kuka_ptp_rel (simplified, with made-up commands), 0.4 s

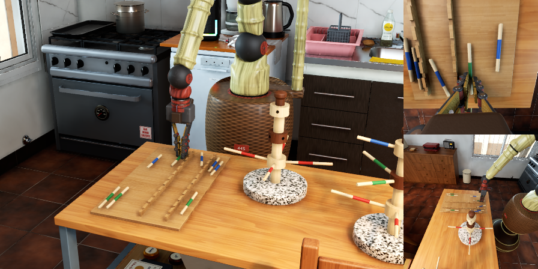R joints 23 7 45 100 0 28 -17, 456 -178 29, 0 0 -100, -10 -100 0, 8. Torso joints 177. Base. Camera 2093 287 795, -90 -21 -38, -23 97 0

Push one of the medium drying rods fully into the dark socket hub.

PTP_REL {A1 0.00, A2 -0.60, A3 -0.30, A4 0.32, A5 0.02, A6 0.55, A7 -0.02}
GRIP(0.2)
